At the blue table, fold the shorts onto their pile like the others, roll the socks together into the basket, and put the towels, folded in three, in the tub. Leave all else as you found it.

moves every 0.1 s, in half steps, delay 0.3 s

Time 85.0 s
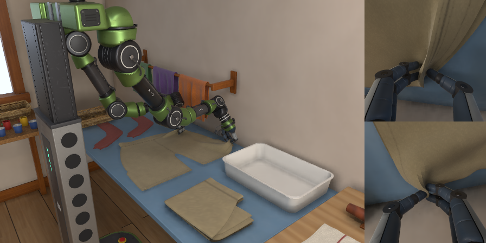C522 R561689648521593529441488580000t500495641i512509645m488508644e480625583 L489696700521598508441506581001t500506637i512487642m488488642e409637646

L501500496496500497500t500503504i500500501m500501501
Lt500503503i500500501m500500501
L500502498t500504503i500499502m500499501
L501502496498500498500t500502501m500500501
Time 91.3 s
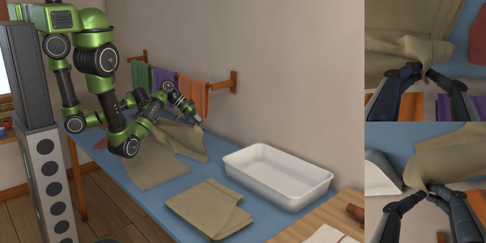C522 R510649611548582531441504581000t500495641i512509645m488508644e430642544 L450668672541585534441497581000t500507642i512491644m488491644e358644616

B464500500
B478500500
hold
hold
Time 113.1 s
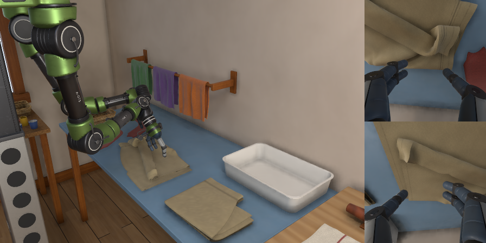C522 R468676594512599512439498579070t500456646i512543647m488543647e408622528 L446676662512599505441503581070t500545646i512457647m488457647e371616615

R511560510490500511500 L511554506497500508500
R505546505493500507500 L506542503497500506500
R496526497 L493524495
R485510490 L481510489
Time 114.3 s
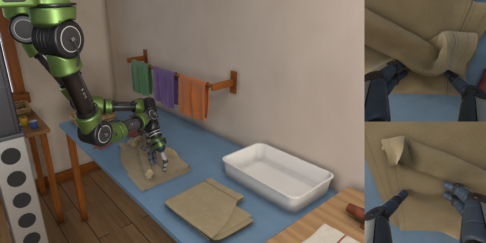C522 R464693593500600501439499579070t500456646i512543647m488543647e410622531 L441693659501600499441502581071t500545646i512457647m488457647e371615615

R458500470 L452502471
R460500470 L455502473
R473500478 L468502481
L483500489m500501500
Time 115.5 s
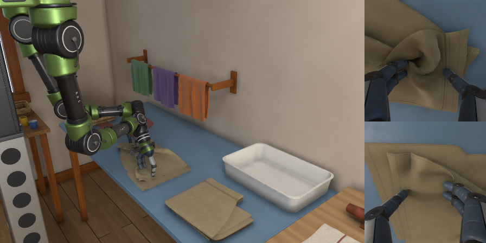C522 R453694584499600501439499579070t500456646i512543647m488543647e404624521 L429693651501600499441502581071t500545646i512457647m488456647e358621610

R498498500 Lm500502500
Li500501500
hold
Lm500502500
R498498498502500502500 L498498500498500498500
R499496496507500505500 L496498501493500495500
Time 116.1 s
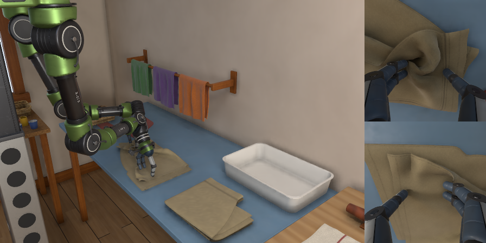C522 R453693584499600501439499579070t500456646i512543647m488543647e404624521 L429693651501600499441502581071t500545646i512457647m488457647e358621610

R499494494515500510500 L495494503485500490500
R501492492520500513500 L495492505478500485500i500501500
R501492492524500518500 L493490505475500480500
R501492492526500518500 L493490507473500478500m500499500
R499492492526500518500 L493492507473500478500i500499500
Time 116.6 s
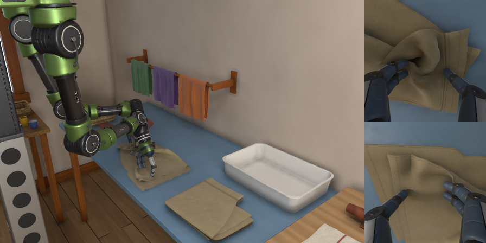C522 R453693584494600508439490579070t500456646i512543647m488543647e403624519 L428692651506599491441511580070t500545646i512457647m488458647e356621610

R501492492526500516500 L495492505473500480500t500499500
R501494492522500515500 L495494503476500484500
R501496494516500512500 L497494504482500487500
R501496494511500508500 L497496504489500490500
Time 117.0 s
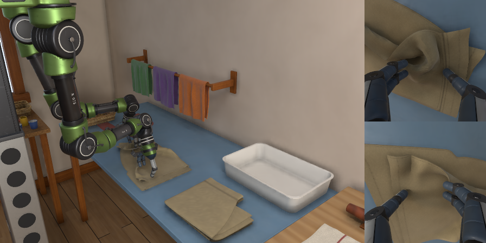C522 R453691583484596523441472576070t500456646i512543647m488543647e401624514 L428691652519595475444531577070t500545646i512457647m488458647e352622611

R501498492 L499498504
R502498486 L499500508498500498500
R505500480 L501500510
R507500477 L500500514
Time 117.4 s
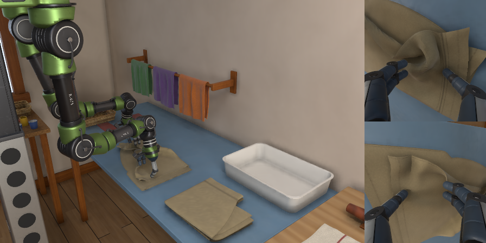C522 R453691582478593530443463573070t500456646i512543647m488543647e399624512 L428690653524591467446541574070t500544646i512457647m488457647e351622612

R509500477 L502500514
R509498477 L502500516t500502500
R510498475 L502500516
R508500475 L500500516
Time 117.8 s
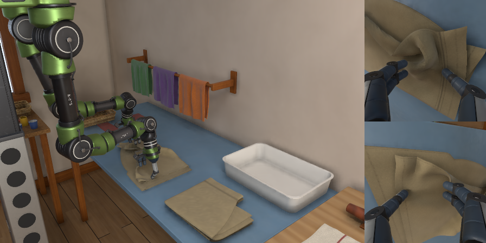C522 R454691579478593530443463573069t500457646i512543647m488543647e398624511 L428690655524591467446541574068t500542646i512457647m488457647e352622613

R508500475t500499500 L500500516t500503500
R507500477 L500500516
R509498477t500498500 L500500516t500504500
R509498477t500499500 L500500516
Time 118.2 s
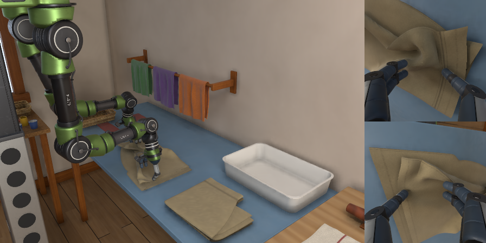C522 R456691574478593530443463573069t500457646i512543647m488543647e397624510 L428690658524591467446541574068t500542646i512457647m488457647e353621615

R509498479 L500500514
R507500483 L500500512t500504500
R504500486 L501500510t500505500
R501500490
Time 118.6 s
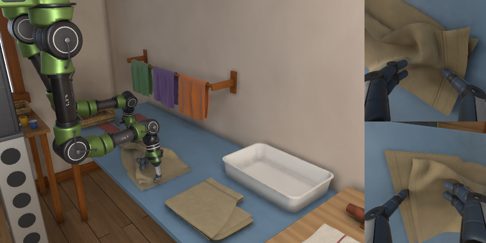C522 R458691571478593530443463573070t500455646i512543647m488543647e396624509 L428690661524591467446541574069t500543645i512457647m488457647e355621616

L499500504
hold
hold
hold
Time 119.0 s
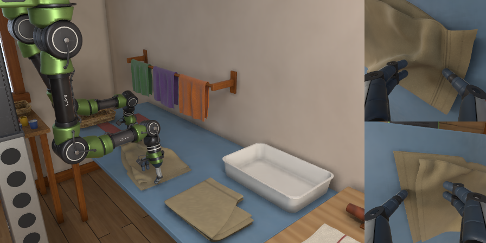C522 R459691569478593530443463573070t500455646i512543647m488543647e395624509 L429690662524591467446541574070t500544645i512457647m488457647e355620617

R499492506
R498484512 L498502500
R499476524 Lt500505500
R498472530
R499474536 L498502500
R498480538
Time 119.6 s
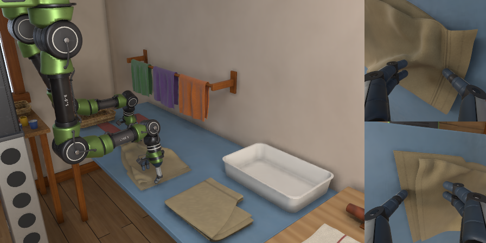C522 R459689570478593530443463573070t500455646i512543647m488543647e396624509 L429690662524591467446541574070t500544645i512457647m488457647e356620617

R498490542
R500496544
R501500549
R499502548
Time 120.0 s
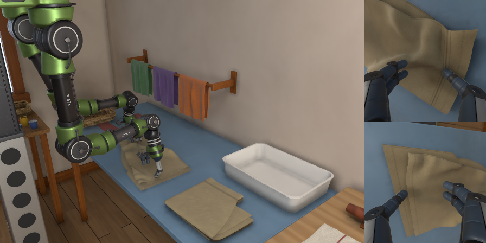C522 R458685576478593530443463573070t500455646i512543647m488543647e399624512 L429690662524591467446541574070t500544645i512457647m488457647e356620617

R498504544
R497508536
R495516523
R494522513
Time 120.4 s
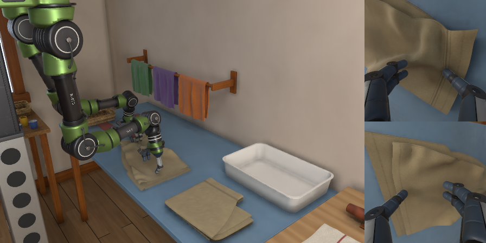C522 R459686584478593530443463573070t500455646i512543647m488543647e403624517 L429690662524591467446541574070t500544645i512457647m488457647e356620617

R495526503
R498522502
R499514496
R501506492
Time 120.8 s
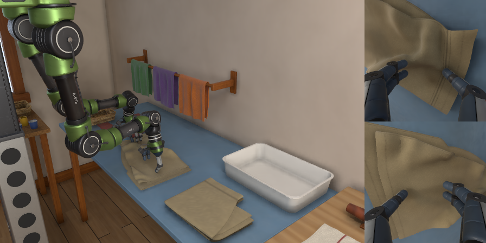C522 R458689589478593530443463573070t500455646i512543647m488543647e405624519 L429690662524591467446541574070t500544645i512457647m488457647e356620617

R502502486
R503500482
R503500480t500499500 Lt500506500
R503500478
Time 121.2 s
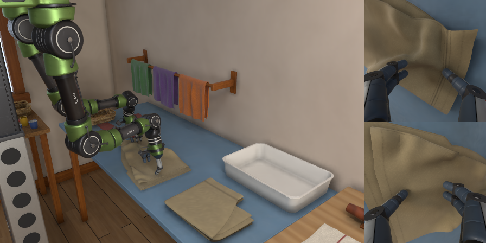C522 R458691588478593530443463573069t500457646i512543647m488543647e404624518 L429690662524591467446541574070t500544645i512457647m488457647e356620617

R501500478
R501500480t500498500
R501500480
R503500482t500497500
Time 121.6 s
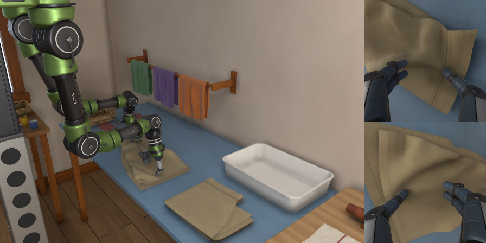C522 R459691585478593530443463573069t500457646i512543647m488543647e403624517 L429690662524591467446541574070t500544645i512457647m488457647e356620617

R502500486
R501500490t500496500
hold
hold
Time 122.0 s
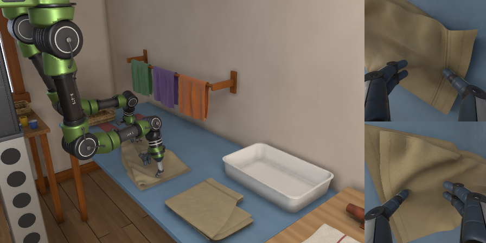C522 R459691582478593530443463573068t500458645i512543647m488543647e402624515 L429690662524591467446541574070t500544645i512457647m488457647e356620617

Rt500495500
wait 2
R502486500503504494500t500504500i500495500m500495500 L496482499505498497500
R504470501506510489500t500505500 L494462499513496496500
R505446505511518479500i500495500 L484434500520494491500
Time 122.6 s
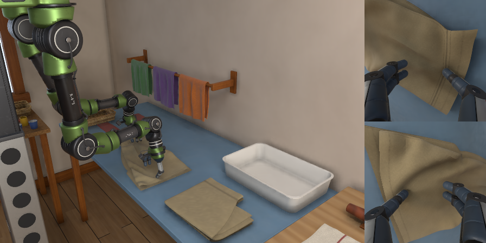C522 R460691581478593530443463573069t500457645i512543647m488543647e402624515 L429690662524591467446541574070t500544645i512457647m488457647e356620617

R507432509514524476500t500505500i500495500m500495500 L472418500524492487500t500499500
R506436513515530478500t500504500i500495500m500495500 L451418505521492483500t500496500
R506452517515536482500t500508499i500494499m500494499 L432430512517494482500t500495500
R507472521514540490500t500502500i500497500m500498500 L417448526512496486500
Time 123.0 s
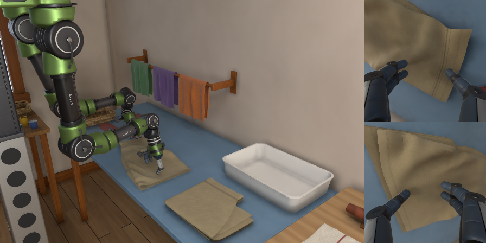C522 R461684582490593536446465576059t500462645i512538647m488538647e398624511 L427681663529593477445536576075t500549645i512457647m488457647e349622612

R508484525515540494500t500507499i500495500m500494499 L414460538510496487500
R510488530514540498500t500498500i500500501m500501500 L412470546509496491500
R510490532514540500500i500501500m500501500 L410474550509496491500
R512490532514542502500i500502500 L408478547509496495500
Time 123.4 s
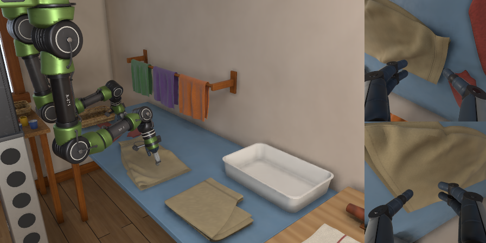C522 R463677585507589544461462584049t500467645i512533646m488533647e397624509 L414671667538591486446534577070t500545645i512457647m488457647e338624605

R512490530516542504500m500501500 L406482547509496495500
R512490530516542504500 L407484545509496495500
R512490532513540506500 L405488545510496497500
R512490532513540506500 L405490543510498497500
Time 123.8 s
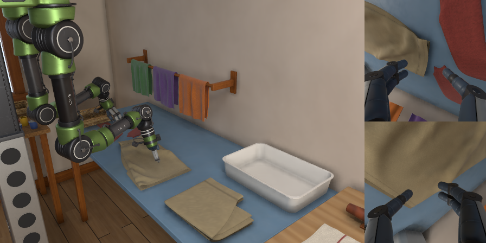C522 R465676591518585549482454587051t500465645i512534647m488534647e399624512 L399667676543590492446533577070t500544645i512457647m488457647e332624599

R510488532513540506500 L405492541512498500500
R510488530513542508500 L404494537512498500500
R510488530513542508500 L402494534512496500500
R510490530511542510500 L399496530512496500500
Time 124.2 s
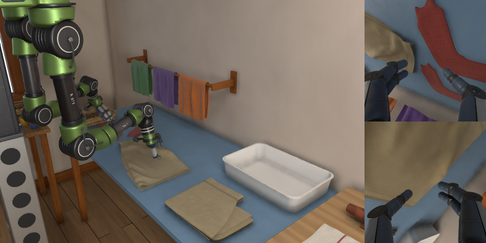C522 R467674597528582550505447585051t500465645i512534647m488534647e401624515 L383665684545589497445530578070t500544645i512457647m488457647e331624595

R508490529511540510500 L401496530512496500500
R506490527509540509500 L405498525514496502500
R504490527509542509500 L414500520512496504500
R502492527509542509500 L429502514510496503500
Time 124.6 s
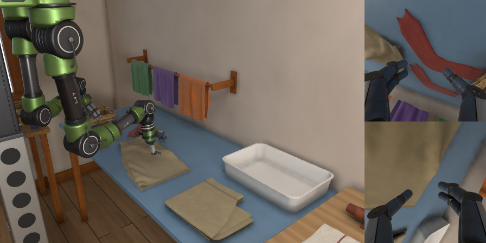C522 R469672602536580547529442576051t500465645i512534647m488534647e404624520 L366664690545589504444525579070t500544645i512457647m488457647e331624590

R500492526509542509500 L446500510508498503500
R499494524506542511500 L469500506506498501500
R495494523506542511500
R491498523504542511500
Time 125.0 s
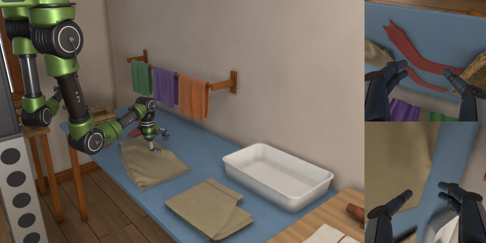C522 R470671607543580541550441563051t500465645i512534647m488534647e407623524 L353665693544589511442519579070t500544645i512457647m488457647e333623588

R489498523504542511500
R484500524504542511500
R482500526504542511500
R478502529506542511500
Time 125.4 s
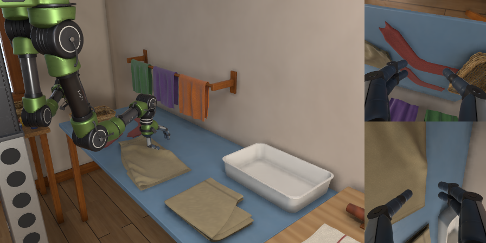C522 R469671611547582532568443546051t500465645i512534647m488534647e409622529 L351665694544589512442518579070t500544645i512457647m488457647e333623588

R475502531506540511500
R471502534506540511500
R467504536506540511500
R462506539506542511500
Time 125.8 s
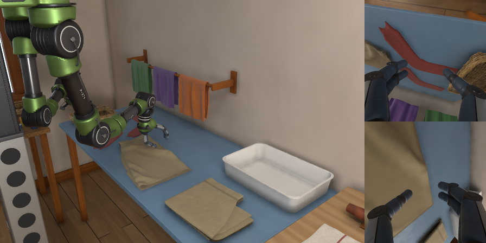C522 R466671616549584522581447526051t500465645i512534647m488534647e411621533 L351665694544589512442518579070t500544645i512457647m488457647e333623588

R458506540508542513500
R454506542508540513500
R450506541510540516500
R445508543510538516500
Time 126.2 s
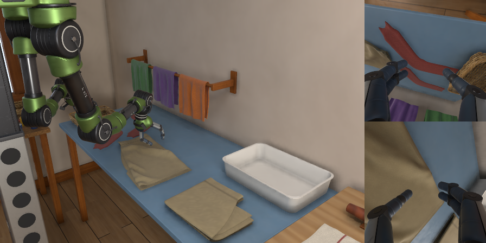C522 R460672623548587513588452503051t500465645i512534647m488534647e412620538 L351665694544589512442518579070t500544645i512457647m488457647e333623588

R441508544510538518500
R437508545510538518500
R433510545509538520500
R431510545509538520500
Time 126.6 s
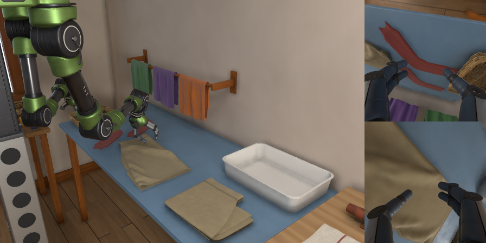C522 R451674631542590507589460479051t500465645i512534647m488534647e411618543 L351665694544589512442518579070t500544645i512457647m488457647e333623588

R427508546509538522500
R425508546509536523500
R421506545509536523500
R419506545508534525500
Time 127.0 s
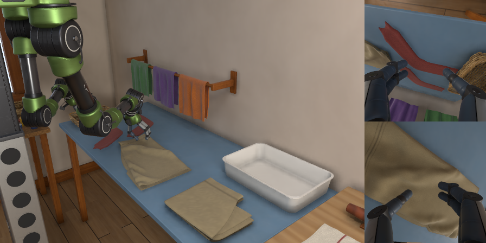C522 R439676639532595503586472457052t500465645i512534647m488534647e410617547 L351665694544589512442518579070t500544645i512457647m488457647e333623588

R417506543508534525500
R415504544508534527500
R413504542508534527500
R418504539506532525500
